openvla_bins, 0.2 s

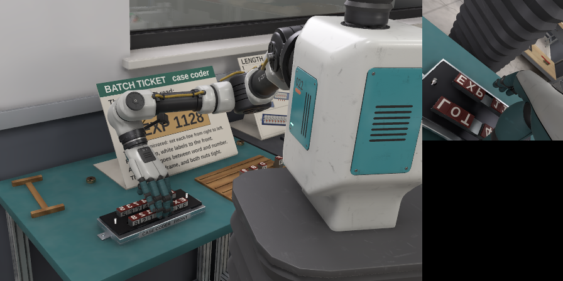R -139 146 1160, -6 92 38, 66 32 -68, 96, tips 15 -12 123, 21 106 124, 4 107 125, -12 107 122, -28 104 102. Base. Camera 637, 5 -92 -38

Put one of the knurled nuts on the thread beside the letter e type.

128 115 123 128 128 128 255 128 128 128 128 128 128 128 128 128 128 128 128 128 128 128 128 128 128
